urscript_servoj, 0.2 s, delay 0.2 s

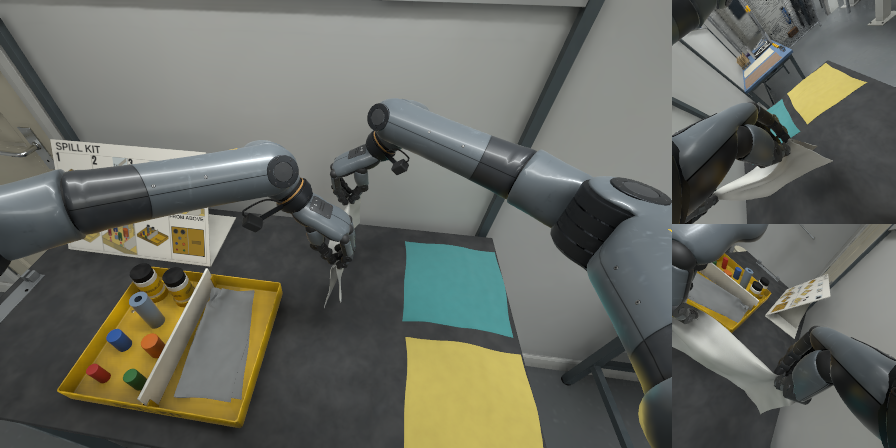R joints 69 41 -62 68 102 -59 -44, 682 -78 216, 1 0 -100, 25 97 1, 0, tips 17 38 122, 24 51 124, 6 47 124, -13 48 121. L joints 75 47 -75 100 111 -55 -46, 511 -26 216, 0 0 -100, 24 97 0, 0, tips 18 -52 121, 25 -67 123, 6 -57 125, -14 -58 121. Torso joints 797. Base. Head -5 46. Camera 130 -7 703, 69 -6 -72, -8 -100 0
servoj([1.2023, 0.7093, -1.0818, 1.1937, 1.7859, -1.0379, -0.7615]) # right
rq_move(255) # right
set_thumb([0.017, 0.038, 0.122]) # right
set_index([0.024, 0.051, 0.124]) # right
set_middle([0.006, 0.047, 0.124]) # right
set_ring([-0.013, 0.048, 0.121]) # right
servoj([1.3066, 0.8182, -1.3158, 1.7456, 1.9295, -0.9526, -0.8016]) # left
rq_move(255) # left
set_thumb([0.018, -0.052, 0.121]) # left
set_index([0.025, -0.067, 0.123]) # left
set_middle([0.006, -0.057, 0.125]) # left
set_ring([-0.014, -0.058, 0.121]) # left
set_torso([0.797])
set_base([0.000, 0.000, 0.0000])
set_head([-0.0813, 0.8003])

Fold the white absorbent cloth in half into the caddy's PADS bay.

servoj([1.1526, 0.7795, -1.1152, 1.4148, 1.7181, -0.9611, -0.6214]) # right
set_thumb([0.020, 0.064, 0.109]) # right
set_index([0.023, 0.035, 0.116]) # right
set_middle([0.006, 0.038, 0.119]) # right
servoj([1.2835, 0.9378, -1.3612, 1.9277, 1.8879, -0.8750, -0.7439]) # left
set_thumb([0.020, -0.069, 0.111]) # left
set_index([0.024, -0.058, 0.121]) # left
set_middle([0.006, -0.047, 0.121]) # left
set_base([0.000, 0.000, 0.0003])
set_head([-0.0832, 0.8003])
